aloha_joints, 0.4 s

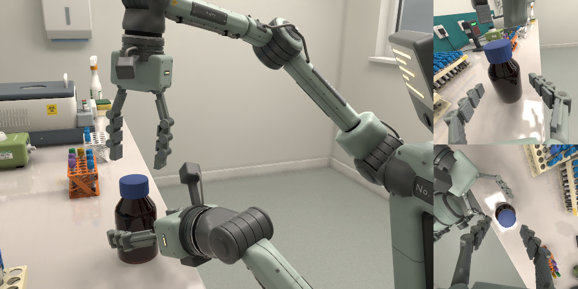R joints 140 17 -128 58 -44 96 156, 626 -153 184, 10 1 -100, 79 -61 7, 69. L joints 69 24 -53 98 -101 50 -6, 627 -125 66, 35 -87 -35, -93 -38 0, 99. Torso joints 237. Camera 703 481 394, -30 -91 -30, -95 32 0
[1.205, 0.427, -0.919, 1.713, -1.764, 0.869, -0.100, 0.85, 2.436, 0.301, -2.235, 1.007, -0.768, 1.684, 2.723, 0.59, 0.237]

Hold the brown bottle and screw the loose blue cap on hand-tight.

[1.192, 0.568, -0.841, 1.827, -1.651, 0.924, -0.121, 0.85, 2.611, 0.529, -2.170, 1.400, -0.896, 1.466, 2.618, 0.59, 0.237]
